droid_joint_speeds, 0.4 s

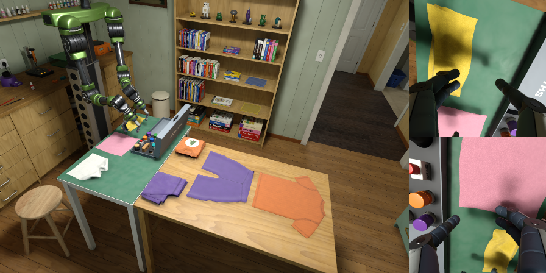R joints 17 2 106 20 -73 149, 519 -321 872, 0 0 -100, -97 -24 0, 63, tips 0 -41 145, 12 40 146, -12 40 146. L joints -49 21 81 -34 -80 -122, 489 -150 872, 0 0 -100, 99 17 0, 63, tips 0 41 145, 12 -40 147, -12 -39 147. Torso joints 658. Base. Camera 1446 -1533 1895, -24 78 -58, 94 33 6

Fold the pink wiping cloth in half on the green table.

[0.02, 0.00, -0.01, 0.02, 0.00, -0.02, 0.49, 0.000, 0.000, 0.000, 0.000, 0.000, 0.000, 0.000, 0.000, 0.000, -0.01, 0.02, -0.03, -0.01, 0.00, 0.01, 0.49, 0.000, 0.000, 0.000, 0.000, 0.000, 0.000, 0.000, 0.000, 0.000, 0.000, -0.002, -0.035, -0.062]
